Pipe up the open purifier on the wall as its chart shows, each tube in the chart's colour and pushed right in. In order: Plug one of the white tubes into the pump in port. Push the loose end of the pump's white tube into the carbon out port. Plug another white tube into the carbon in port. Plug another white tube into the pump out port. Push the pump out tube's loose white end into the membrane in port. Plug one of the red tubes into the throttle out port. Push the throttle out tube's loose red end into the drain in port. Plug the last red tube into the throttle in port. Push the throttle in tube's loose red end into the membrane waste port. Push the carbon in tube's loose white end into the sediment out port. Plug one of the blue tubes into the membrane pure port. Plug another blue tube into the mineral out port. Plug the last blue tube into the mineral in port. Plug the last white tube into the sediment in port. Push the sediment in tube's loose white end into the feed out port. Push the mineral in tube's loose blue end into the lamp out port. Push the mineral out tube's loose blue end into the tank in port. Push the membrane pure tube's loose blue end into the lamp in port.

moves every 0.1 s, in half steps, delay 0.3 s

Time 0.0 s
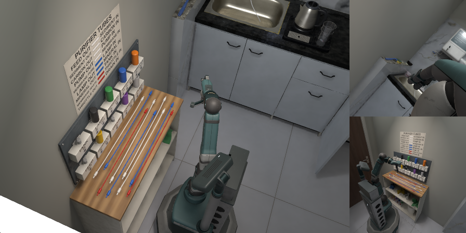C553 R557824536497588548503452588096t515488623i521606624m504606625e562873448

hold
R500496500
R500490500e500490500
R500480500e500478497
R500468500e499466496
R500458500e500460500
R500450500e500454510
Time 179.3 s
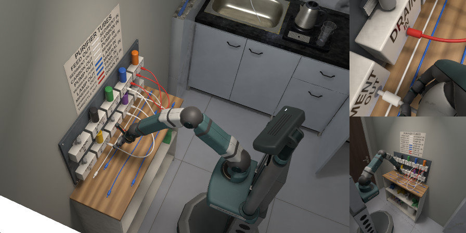C553 R442903494431563463523567571000t518537607i519552608m506545562e537794470

R491498505
R487500506
R485500507
R487498506
R484498505
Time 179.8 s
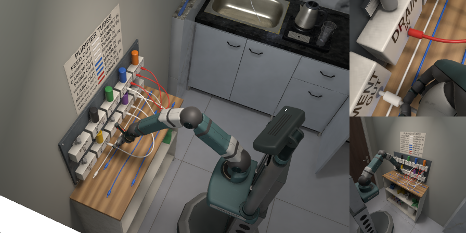C553 R442903495431563463523567571000t518537607i519551608m506545562e537795470

R479500506
R478498507
R476496509
R475496510
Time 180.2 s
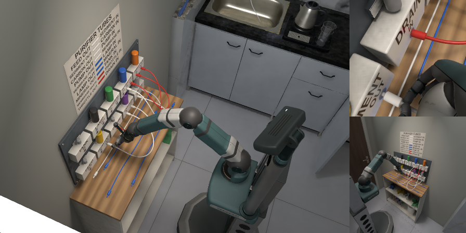C553 R441903495431563463523567571000t518537607i519551608m506545562e536796471

R479498506
R479498506i503485490
hold
hold
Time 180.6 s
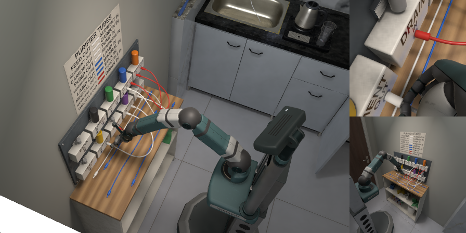C553 R439903496431563463523567571000t518537607i519552608m506545562e535797471

R487498506t502516491i503486491m500500501
R494498502t501509494i501494495m500499504
R500496503t500500498i499505499m500497506
R507492505500502500500t500495499i499510500m500499510
R516484510t500494500i499510500
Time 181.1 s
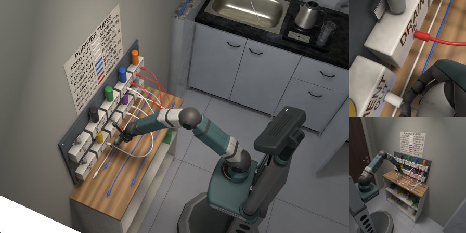C553 R439903496431563464523566571000t518537607i519552608m506545563e535797471

R528472506t500496501i499506501m500501505
R542452482502496499500t500499501i500501501m500500502
R553436458503490498500m500500501
R558430434507480499500i500499500
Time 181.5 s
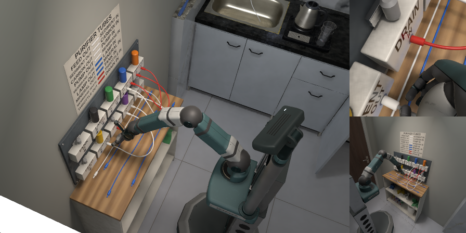C553 R442901497431563464524566571004t517533606i518561607m506544573e537794471

R552432421510470500500
R532448421515460503500
R510466429519454505500
R491482436522452506500
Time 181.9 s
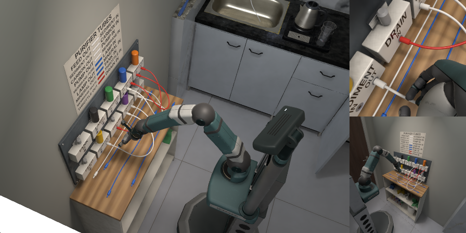C553 R453887487434564460516564575005t517533607i518561608m506544574e549782466

R481492441523452507500
R477498445525454509500
R474500447525456509500
R475502449526456510500
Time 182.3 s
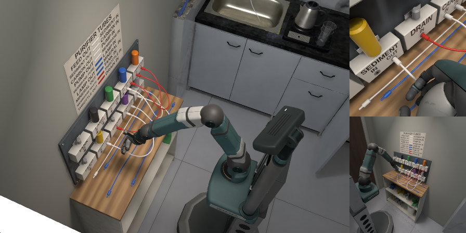C553 R455881473447569450487551585004t517533607i518561608m506544574e557776460

R475504449527456512500
R475512449529456511500
R474524447529458511500
R474542447527460512500
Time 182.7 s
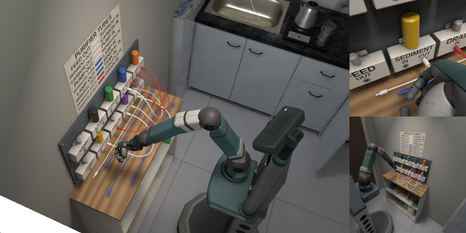C553 R451881462459575448455533583004t517533607i518561608m506544574e555777457

R478560449527462512500
R483582460520472510500
R488598471513482507500
R491604479508488507500
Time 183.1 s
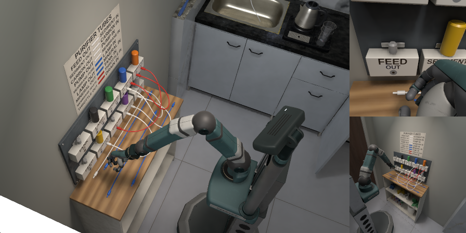C553 R446888451469583454429512569004t517533607i518561608m506544574e549781454

R493598485505492506500
R498562491502496503500
hold
R501500502
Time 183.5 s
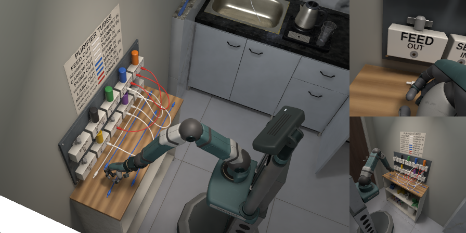C553 R443909446470586458420501559004t517533607i518561608m506544574e536792452

hold
hold
hold
R495528491500498500500
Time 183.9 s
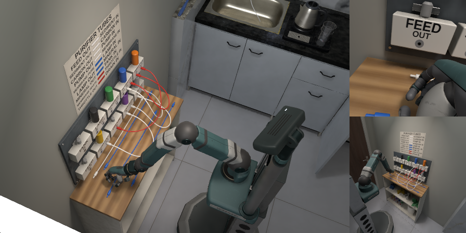C553 R443914445470586458419500559004t517533607i518561608m506544574e532797451

R492554483501496502500
R493558485
R498542494
R500526500500500500500
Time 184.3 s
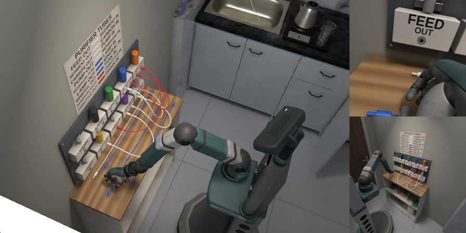C553 R442918444470586458418500558004t517533607i518561608m506544574e530799451

R498516501
R500508500
Ri500501500
Rt500504500i501495500
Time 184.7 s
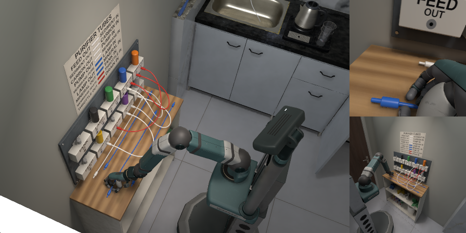C553 R442927442471586458418500557004t517533607i518561608m506544574e526806450

hold
hold
Ri500495500
Ri500495500
Rt499502500
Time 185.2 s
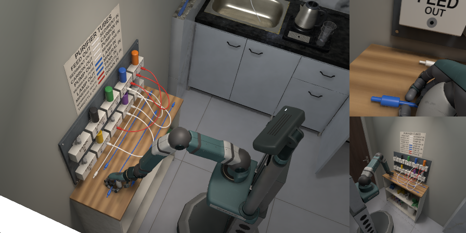C553 R442927442470586458418500557000t518536606i519558608m506544574e525807450

Rt500503500i501495499
Rt499504500i501495499
Rt499500499i500499499
Rt500505497i501494497m500500499
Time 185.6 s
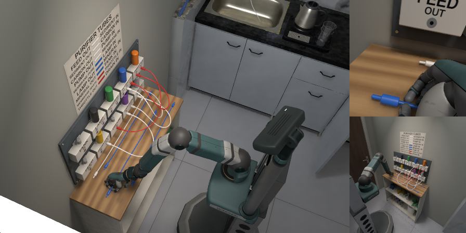C553 R441927442470586458418499557000t518536607i519555608m506544574e525807450

Rt500510494i502490493m500500497
Rt501514492i503486491
R502500499m500500497
R502484499m500500497
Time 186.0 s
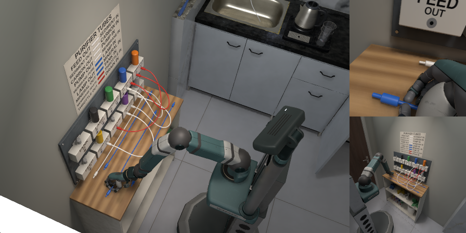C553 R441927442470586458418499557000t518537607i519554608m506544574e525807450

R499466498m500500497
R498456497t500510495i502491495m500500497
R498458497t500506497i501494497m500500497
R500476497m500500497
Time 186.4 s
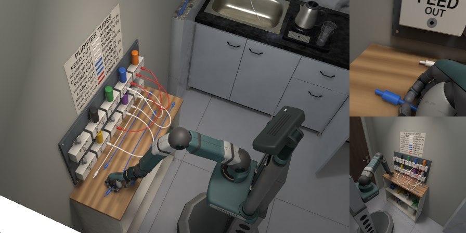C553 R442926442471586458418500557000t519537606i519553608m507544570e526806450

Rm500500497
R500500500500500500500m500500497
Rm500501498
Rm500501498
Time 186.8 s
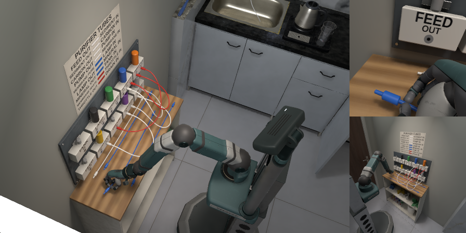C553 R441918442471586458418500557000t518537607i519553608m507544566e529800450

R499492498t500507496i501493496
R495450491498498504500t500509495i502492495
R491398479497498510500
R492370473497498512500
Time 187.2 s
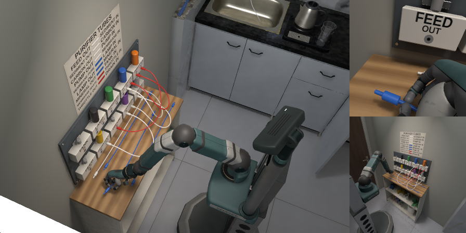C553 R441918442471586458418500557000t518537607i519553608m507545563e529800450

R491368472497498512500
R488368471496498511500
R488368471496498511500
R489368470496498511500i499491495
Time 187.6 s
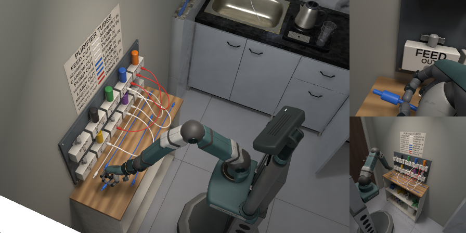C553 R439896437465583456417495556000t519537606i522553608m507545563e538790449

R489368470496498511500t500511494i499490494
R488368471494498512500t500511494
R488368471494498512500t500509495i502492495
R491368476494498512500
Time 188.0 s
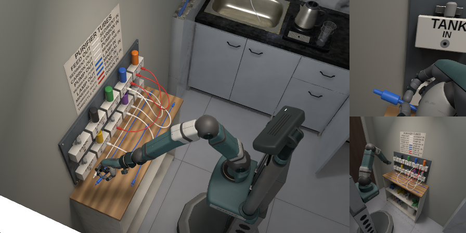C553 R437868431459578453417490555000t519537606i520553608m507545563e551779447

R495368481493500511500t501511494i502490494
R500366490492502509500t500512493i500489493
R506366501491504507500t500509495i500492495
R514368517488508504500
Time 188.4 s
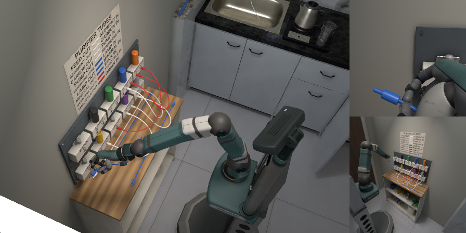C553 R434839426453572449418485555000t519537607i521553608m507545563e563772447

R520372532486512501500t500510495i501491495
R530380548484516500500t500511493i500489493
R538388562482520496500t499509495i498492495
R547396573481522492500
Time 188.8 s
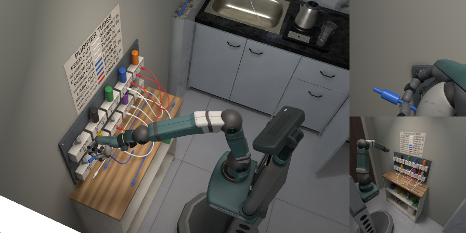C553 R436810428448566446421486560000t520537607i522553608m507545563e573768448

R551406577481524489500t500510495i502491495
R557426572480524485500t501512493i503489493
R562446566481524479500t501513492i503488492
R564470556482522474500t501515491i503486491
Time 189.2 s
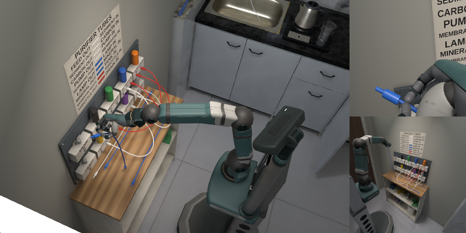C553 R445787441442561446431498572000t518537607i519553608m507545563e584765450

R564488546482522471500t502517490i504485489
R562502537484520470500t502518489i504483488
R563512532485518468500
R562518527487518467500
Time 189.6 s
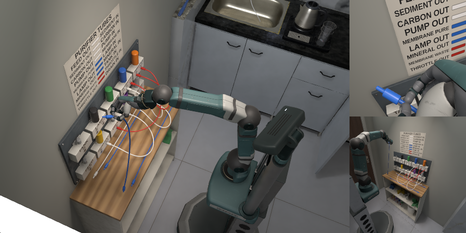C553 R458777454442563447446519582000t518537606i519553608m507545563e591764450

R561520529487518467500
R561524529485520468500
R560530531485522468500
R562538537487524470500
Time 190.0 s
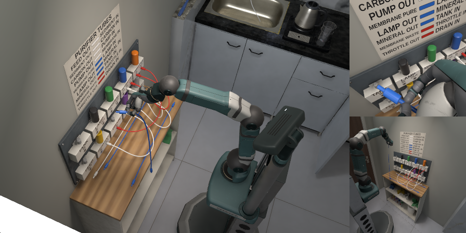C553 R472779460450569448464538585000t518538606i519552608m507545563e594764451

R565548543487526474500
R564562552488530479500
R563574560489534483500
R556590571492534493500
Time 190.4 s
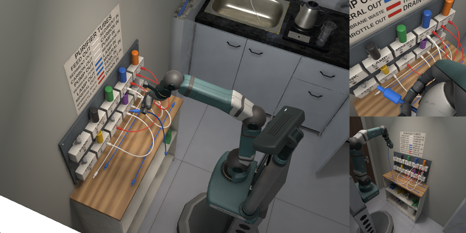C553 R485786467455573449489552584000t518538606i519552608m507545563e596764450

R551600577496534501500
R547606580498534507500
R541608582500534510500
R531608585501532512500
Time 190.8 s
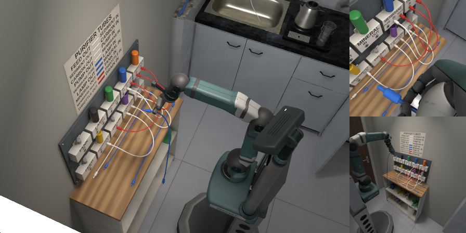C553 R497803479449573455513558580000t518538606i519552608m507545563e604764448

R519608589502532509500
R503600592502528509500
R486592592503522508500
R466578590502516506500
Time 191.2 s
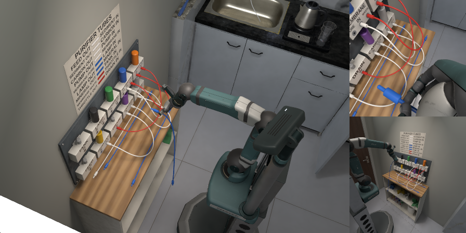C553 R503825496435569469528560575000t518538606i519552608m507545563e609765444

R450564585501512504500
R435552582
R425542577501502502500
R418538574
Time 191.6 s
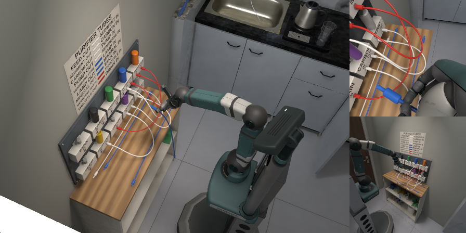C553 R498844514428566480536561570000t518538606i519552608m507545563e598764451

R416536571
R422528559
R432518546
R440508534
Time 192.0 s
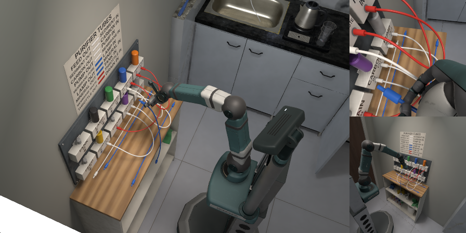C553 R482853529427566481538561569000t518538606i519552608m507545563e579768465

R447504524501498502500
R467502513i504485489
Ri504484489
Ri504484488
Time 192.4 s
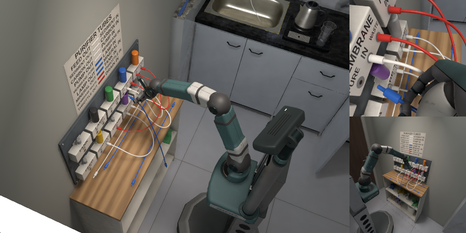C553 R468856538427566481537561569000t518538606i519552608m507545563e565775475

hold
hold
hold
R500500500
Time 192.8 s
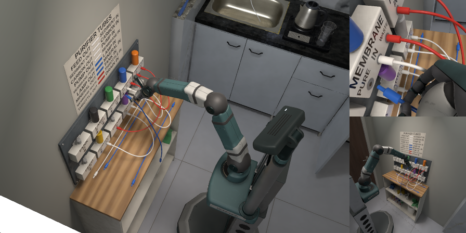C553 R465856539427565481537561570000t518538606i519552608m507545563e562777477

hold
hold
R497498502
R492498503
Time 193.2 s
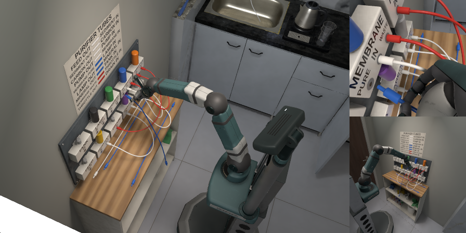C553 R465857539427565481537561570000t518538606i519552608m507545563e562777477

R491498505
R489498506t502516490i504485490
R489496506t501512493i502488493m500501499
R491498505t501509495i502492495
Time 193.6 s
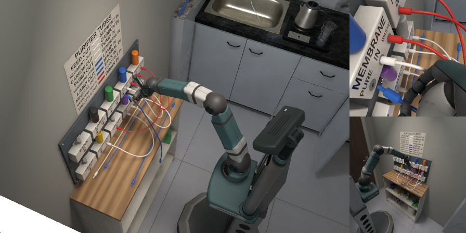C553 R464856540427565481537561570000t518538606i519552608m507545563e562778477

R495500507
R500498510t500509495
R503498510i499491495m500499501
R503498513t500512493i499489493
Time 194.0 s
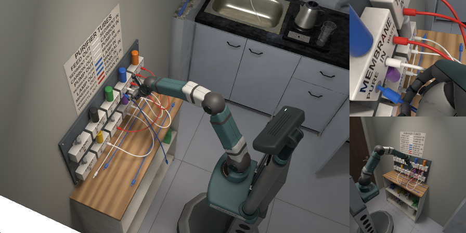C553 R462856541427565481537561570000t519538607i521552608m507546562e560779478

R503498513502500499500t500514492i499488492
R499498511t500516490i500486490
R493500508t501517489i502484488
Rt502518489i503483488
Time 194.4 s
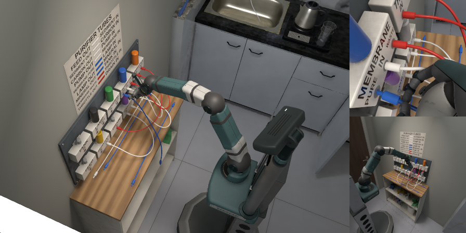C553 R463856543427566481537561570000t519537607i521552608m507545562e560779479

R495500504
R495500504t502518489
hold
R494500502500500500500
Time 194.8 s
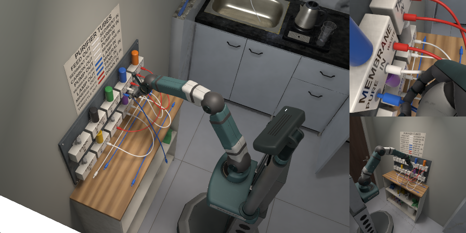C553 R462856544427566481537561570000t518538606i519552608m507545563e560780480

hold
hold
hold
R492502503t502517489i504484489
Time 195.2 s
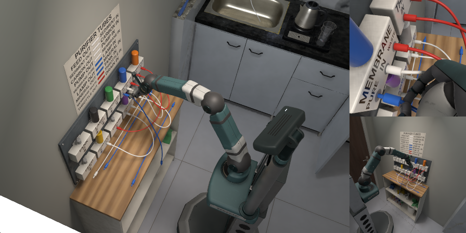C553 R462856544427566481537561570000t518538606i519552608m507545563e560780480

R491502505
R487502506t502517490
R485500507i504485490
R481502508t502516490
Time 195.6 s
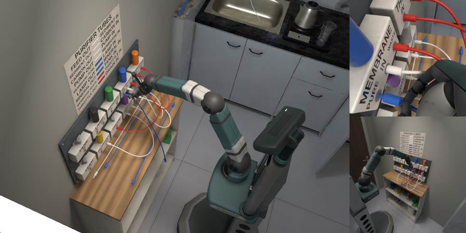C553 R462856544427566481537561570000t518538606i519552608m507545563e559780480

R482500506
R479500506
R477502506i503485490
R475504507
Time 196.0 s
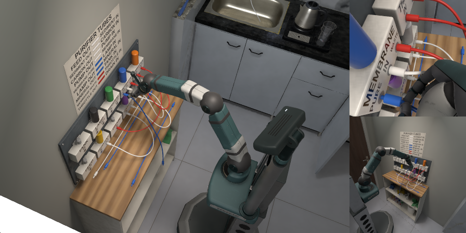C553 R461856545427566481537561570000t518538606i519552608m507545563e558781481

R472504509500498500500
hold
hold
hold
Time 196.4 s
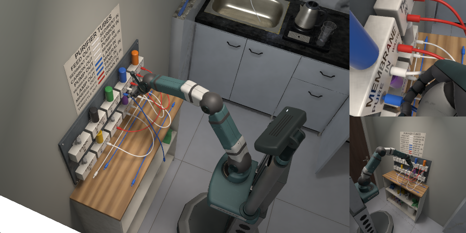C553 R460856545427566481537561570000t518538606i519552607m507545563e557782481

hold
R479502506
hold
hold
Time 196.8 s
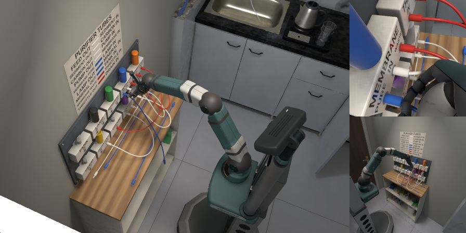C553 R459856545427565481537561570000t518538606i519552607m507545563e557782482

hold
hold
hold
hold
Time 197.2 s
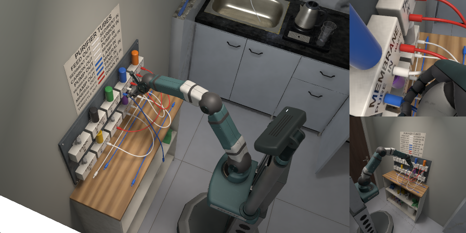C553 R459856545427565481537561570000t518538606i519552607m507545563e557782482

hold
hold
hold
hold
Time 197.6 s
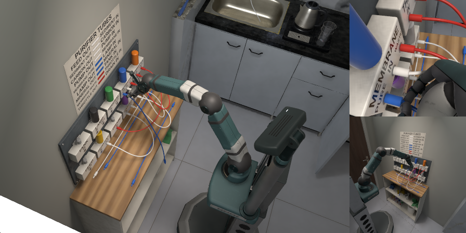C553 R459856545427565481537561570000t518538606i519552607m507545563e557782482

hold
hold
hold
hold
